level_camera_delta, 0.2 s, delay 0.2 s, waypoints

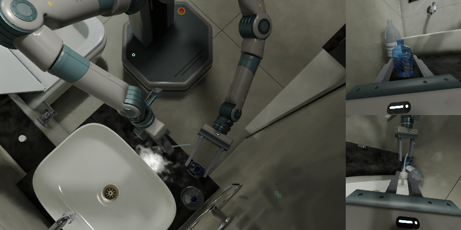R -10 1149 103, 37 84 -41, 66 -54 -53, 28. L 103 1335 39, -52 0 -85, -85 0 52, 69. Camera 2257, 1 98 18, 100 -1 0

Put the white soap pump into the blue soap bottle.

R537489475482479529492 L500501500500501500491
